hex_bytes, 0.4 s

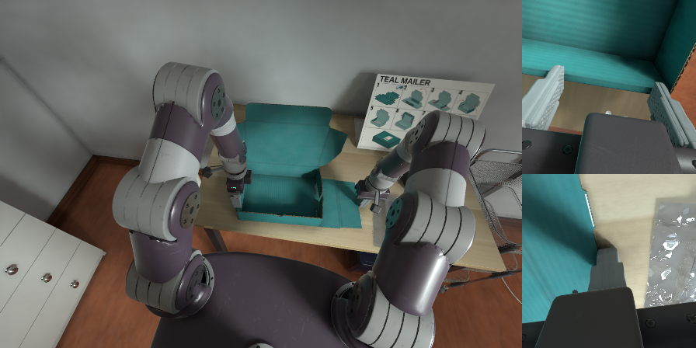R 375 779 386, 1 100 0, 100 -1 -9, 0. L -76 704 394, 0 100 0, -9 0 -100, 93. Base. Camera 1531, 0 83 55, 100 0 0

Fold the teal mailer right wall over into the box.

7FF7E77E889D80D801FFF8068017FF800800800010800800800
